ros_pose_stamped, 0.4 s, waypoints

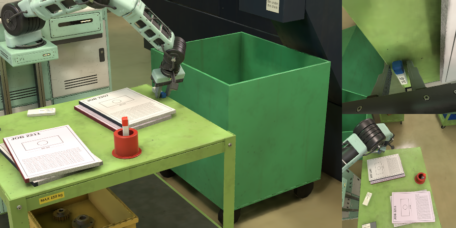R 498 287 897, -50 4 -87, -7 -100 0, 32. Camera 2230 -689 1645, -80 46 -39, 51 86 -2
pose: {position: {x: 0.4977, y: 0.2868, z: 0.8967}, orientation: {x: -0.965, y: 0.035, z: 0.259, w: 0.011}}
gripper: {position: 0.0320}

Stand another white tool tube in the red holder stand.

pose: {position: {x: 0.4979, y: 0.2875, z: 0.8970}, orientation: {x: -0.965, y: 0.031, z: 0.260, w: 0.010}}
gripper: {position: 0.0000}
